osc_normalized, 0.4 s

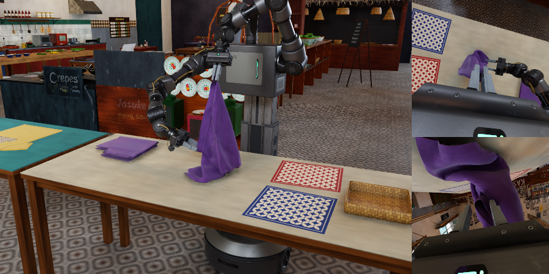R 563 -24 124, -11 93 -34, -99 -12 0, 41. L 499 34 445, 50 6 -86, 12 -99 0, 6. Base. Camera 1982 888 689, -82 -50 -29, -52 85 0

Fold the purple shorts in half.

[-0.012, 0.107, -0.030, 0.000, 0.000, 0.000, 0.25, 0.000, 0.000, 0.000, 0.000, 0.000, 0.000, 0.87, 0.000, 0.000, 0.000]
